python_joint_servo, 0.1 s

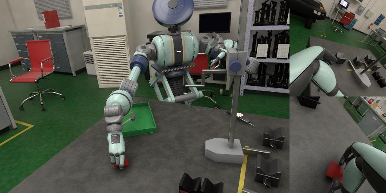R joints 63 32 -6 36 26 -64 -14, 717 -552 6, -2 -5 -100, 98 -18 -1, 21, tips 17 21 107, 17 71 108, 6 44 70, -10 40 61. L joints 63 34 -44 141 33 -105 134, 496 74 252, 50 -70 -51, -76 -64 14, 96, tips 15 12 123, 21 -106 124, 4 -106 125, -13 -107 122. Torso joints 184. Camera 1410 -605 617, -88 23 -42, 29 95 -9
right.servo_j([1.099, 0.558, -0.110, 0.628, 0.446, -1.124, -0.240])
right.gripper.move(0.021)
right.move_thumb(0.017, 0.021, 0.107)
right.move_index(0.017, 0.071, 0.108)
right.move_middle(0.006, 0.044, 0.070)
right.move_ring(-0.010, 0.040, 0.061)
left.servo_j([1.102, 0.595, -0.772, 2.454, 0.577, -1.834, 2.342])
left.gripper.move(0.096)
left.move_thumb(0.015, 0.012, 0.123)
left.move_index(0.021, -0.106, 0.124)
left.move_middle(0.004, -0.106, 0.125)
left.move_ring(-0.013, -0.107, 0.122)
torso.move(0.184)

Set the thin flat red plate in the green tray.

right.servo_j([1.111, 0.560, -0.112, 0.639, 0.444, -1.144, -0.236])
right.gripper.move(0.007)
right.move_thumb(0.017, 0.024, 0.106)
right.move_index(0.018, 0.067, 0.107)
right.move_middle(0.006, 0.044, 0.067)
right.move_ring(-0.010, 0.041, 0.059)
